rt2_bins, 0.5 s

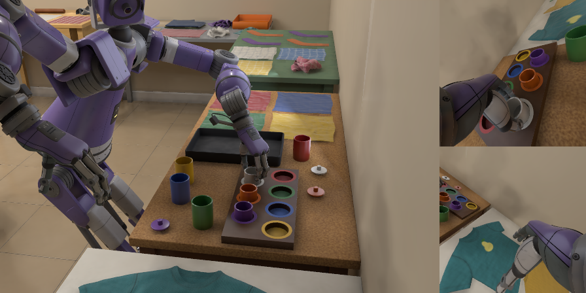R 228 -637 1119, 0 0 -100, 100 0 0, 96, tips 15 -12 123, 21 106 124, 4 106 125, -13 107 122. L 489 -64 855, 0 0 -100, -74 68 0, 43, tips 15 -17 124, 24 -75 126, 7 -75 125, -10 -43 56. Base. Camera 613 -1281 1541, -16 88 -44, 99 17 -2

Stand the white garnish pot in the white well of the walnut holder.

0 128 128 128 128 128 128 0 128 128 128 128 128 128 128 128 128 128 128 128 128 128 124 128 128 128 144 128 139 130 129 122 129 128 122 129 128 128 128 128 128 128
